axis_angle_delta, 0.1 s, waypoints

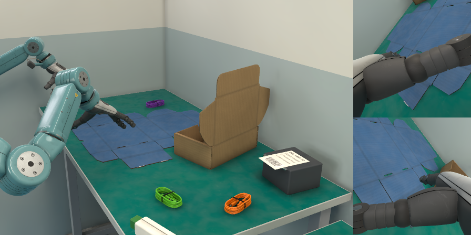R 510 55 896, -2 -2 -100, 81 58 -3, 96, tips 90 -24 88, 26 134 107, 4 153 102. L 389 490 897, -3 -1 -100, -100 9 3, 96, tips 118 5 50, 27 -144 97, 4 -154 102. Base. Camera 476 -1060 1374, 21 91 -35, 98 -22 0

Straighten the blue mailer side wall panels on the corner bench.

right position: 4.7 0.2 -4.6; rotation: 0.82 -0.58 -0.04 1.3; thumb: 1.2 0.4 -1.3; index: 0.0 0.7 -0.7; middle: 0.0 0.0 0.0
left position: 4.0 2.5 -4.6; rotation: 0.13 -0.99 0.07 1.2; thumb: 0.3 -0.5 -1.7; index: 0.0 0.0 0.0; middle: 0.1 0.1 0.0
base: 0.0 0.0 0.0
